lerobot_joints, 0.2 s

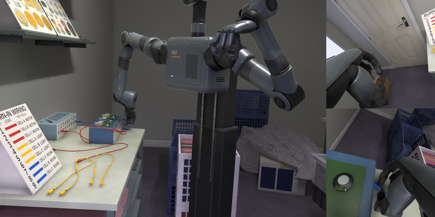R joints 47 110 -137 101 -131 25 12, 5 -628 847, 24 -12 -96, -85 -50 -15, 4, tips 16 32 107, 25 61 109, 6 44 71, -13 40 64. L joints -7 57 57 136 81 -99 13, 392 440 1299, 20 -2 -98, -97 11 -20, 10, tips 18 -28 107, 26 -65 109, 6 -44 75, -13 -40 67. Torso joints 769. Base. Camera 1229 1117 1307, -65 -74 -16, -75 66 4
{"right_j1.pos": 47.3, "right_j2.pos": 110.3, "right_j3.pos": -136.7, "right_j4.pos": 100.6, "right_j5.pos": -130.7, "right_j6.pos": 25.3, "right_j7.pos": 11.7, "right_grip.pos": 5, "right_thumb_x.pos": 16.0, "right_thumb_y.pos": 31.6, "right_thumb_z.pos": 107.2, "right_index_x.pos": 25.2, "right_index_y.pos": 61.3, "right_index_z.pos": 109.2, "right_middle_x.pos": 5.6, "right_middle_y.pos": 43.7, "right_middle_z.pos": 71.5, "right_ring_x.pos": -13.2, "right_ring_y.pos": 40.4, "right_ring_z.pos": 63.5, "left_j1.pos": -7.3, "left_j2.pos": 57.1, "left_j3.pos": 56.6, "left_j4.pos": 136.0, "left_j5.pos": 81.3, "left_j6.pos": -98.8, "left_j7.pos": 12.8, "left_grip.pos": 11, "left_thumb_x.pos": 17.6, "left_thumb_y.pos": -27.7, "left_thumb_z.pos": 107.4, "left_index_x.pos": 25.6, "left_index_y.pos": -64.8, "left_index_z.pos": 108.7, "left_middle_x.pos": 5.6, "left_middle_y.pos": -43.9, "left_middle_z.pos": 74.6, "left_ring_x.pos": -13.1, "left_ring_y.pos": -39.7, "left_ring_z.pos": 66.9, "t1.pos": 768.9, "forward.pos": 0.0, "left.pos": 0.0, "turn_left.pos": 0.0}

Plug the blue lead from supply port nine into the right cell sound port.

{"right_j1.pos": 45.9, "right_j2.pos": 109.7, "right_j3.pos": -136.2, "right_j4.pos": 104.4, "right_j5.pos": -149.2, "right_j6.pos": 27.4, "right_j7.pos": 26.1, "right_grip.pos": 5, "right_thumb_x.pos": 16.8, "right_thumb_y.pos": 31.7, "right_thumb_z.pos": 108.0, "right_index_x.pos": 25.0, "right_index_y.pos": 61.6, "right_index_z.pos": 108.6, "right_middle_x.pos": 5.6, "right_middle_y.pos": 43.7, "right_middle_z.pos": 74.5, "right_ring_x.pos": -13.2, "right_ring_y.pos": 40.4, "right_ring_z.pos": 66.5, "left_j1.pos": -7.3, "left_j2.pos": 57.0, "left_j3.pos": 56.6, "left_j4.pos": 136.1, "left_j5.pos": 81.3, "left_j6.pos": -98.8, "left_j7.pos": 12.8, "left_grip.pos": 11, "left_thumb_x.pos": 17.3, "left_thumb_y.pos": -28.1, "left_thumb_z.pos": 106.7, "left_index_x.pos": 25.5, "left_index_y.pos": -65.3, "left_index_z.pos": 108.3, "left_middle_x.pos": 5.6, "left_middle_y.pos": -43.9, "left_middle_z.pos": 74.5, "left_ring_x.pos": -13.4, "left_ring_y.pos": -40.5, "left_ring_z.pos": 66.4, "t1.pos": 768.9, "forward.pos": 0.0, "left.pos": 0.0, "turn_left.pos": 0.0}
